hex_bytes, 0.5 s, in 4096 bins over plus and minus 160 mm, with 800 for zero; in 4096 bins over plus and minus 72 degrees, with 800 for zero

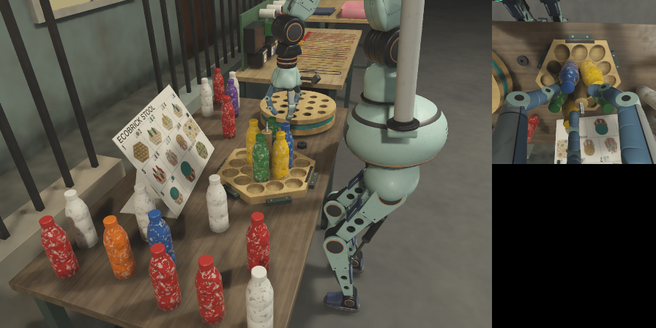R 108 485 1065, 0 100 0, -75 0 -66, 49, tips 0 -33 146, 28 17 147, -29 17 146. Base. Camera 724, -2 54 84, 100 4 0

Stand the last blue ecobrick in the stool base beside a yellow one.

800800800800800800A67800800800800800800800800800801B2D7FC
